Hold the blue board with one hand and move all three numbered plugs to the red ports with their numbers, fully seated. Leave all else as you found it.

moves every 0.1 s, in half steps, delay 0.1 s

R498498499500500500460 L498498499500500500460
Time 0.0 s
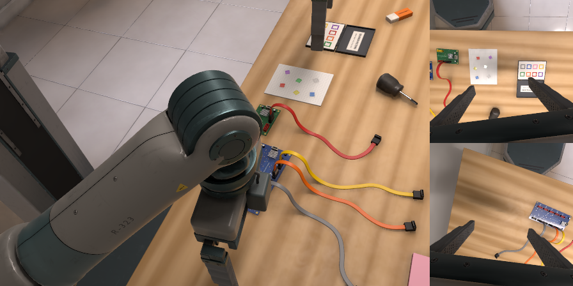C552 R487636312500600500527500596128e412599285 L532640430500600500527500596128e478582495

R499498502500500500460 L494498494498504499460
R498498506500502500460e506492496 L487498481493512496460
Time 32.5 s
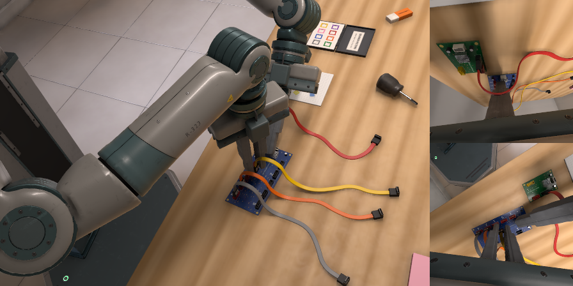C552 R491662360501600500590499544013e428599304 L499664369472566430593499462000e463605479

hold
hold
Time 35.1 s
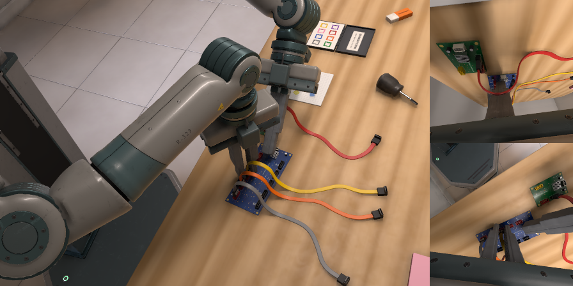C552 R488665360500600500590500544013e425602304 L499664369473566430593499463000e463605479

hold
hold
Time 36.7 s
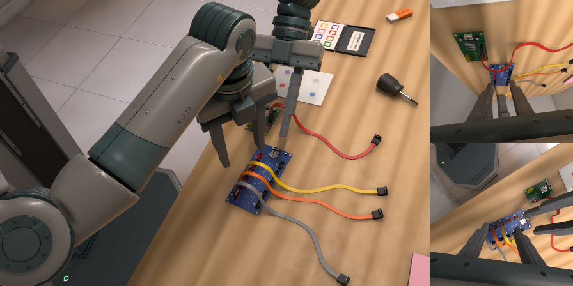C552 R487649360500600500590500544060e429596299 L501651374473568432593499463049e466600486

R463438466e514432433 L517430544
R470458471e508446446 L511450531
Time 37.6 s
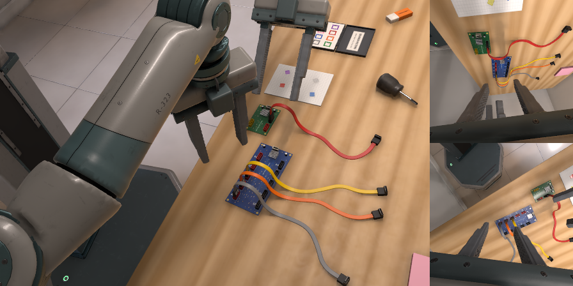C552 R480637354499600500590501544060e432582285 L504639382473568432593500463060e469593495

hold
hold
R496498501
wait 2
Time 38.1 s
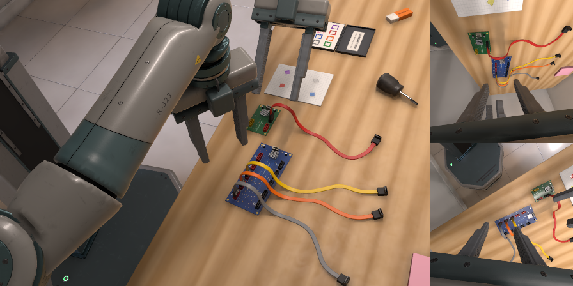C552 R480637354499600500590501544060e432582285 L504639382473568432593500463060e469593495

hold
hold
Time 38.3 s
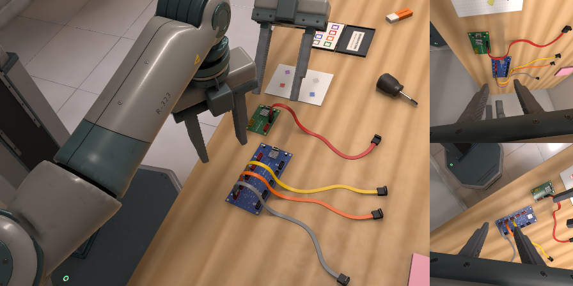C552 R480637354499600500590501544060e432582285 L504639382473568432593500463060e469593495

hold
hold
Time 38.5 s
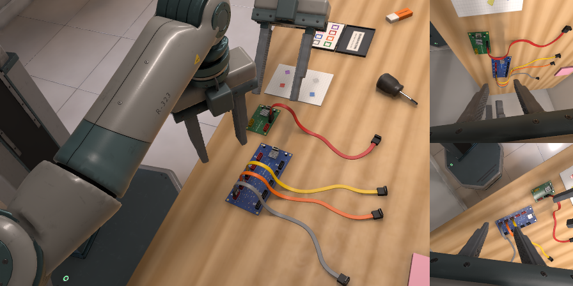C552 R480637354499600500590501544060e432582285 L504639382473568432593500463060e469593495

hold
hold
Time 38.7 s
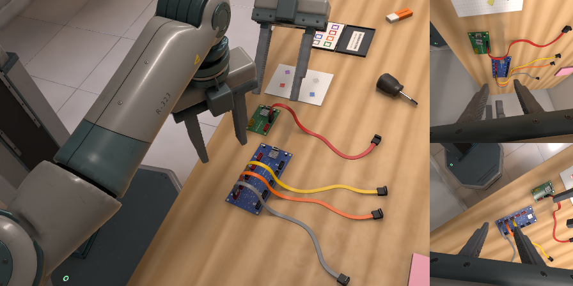C552 R480637354499600500590501544060e432582285 L504639382473568432593500463060e469593495

hold
hold
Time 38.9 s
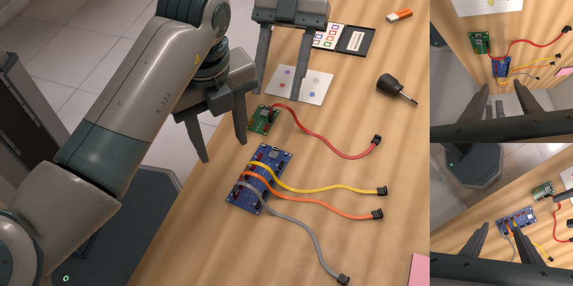C552 R480637354499600500590501544060e432582285 L504639382473568432593500463060e469593495

done
